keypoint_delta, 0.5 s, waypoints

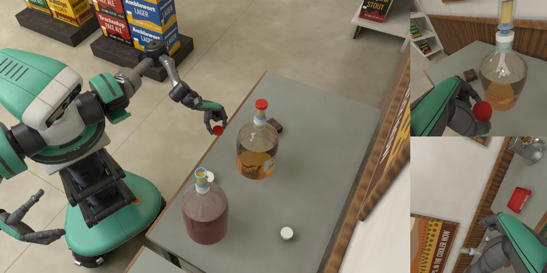R -461 828 409, 87 -17 46, 49 34 -80, 96, tips 15 -12 123, 21 106 124, 4 106 125, -13 107 122, -28 104 102. L -4 1052 863, 21 89 -40, -86 -3 -52, 26, tips 15 -14 125, 15 -68 125, 7 -44 68, -10 -41 61, -22 -40 55. Base. Camera 1252, -4 79 62, 100 5 0

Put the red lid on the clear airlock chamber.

R500500500 L485377353474500503457499467t500494500i501505499m500500500r500500500l500500500 B500500500
